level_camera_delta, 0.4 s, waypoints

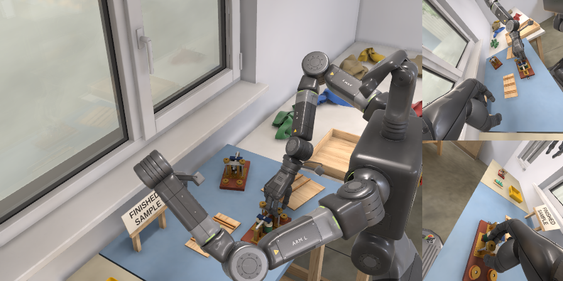R 196 1069 1202, 0 100 1, -75 1 -66, 30, tips 14 24 124, 24 71 126, 6 66 124, -10 40 66, -21 39 60. L -115 823 955, 0 100 1, -25 1 -97, 17, tips 15 -24 124, 15 -69 126, 7 -43 74, -10 -40 66, -21 -40 59. Base. Camera 1167, -2 54 84, 100 4 0

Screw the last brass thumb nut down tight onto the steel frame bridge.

R500501499499437500502t500500500i500500499m500505502r500500499l500500499 L500500499500500500501t500500500i500500500m500500499r500500500l500500500 B500500500
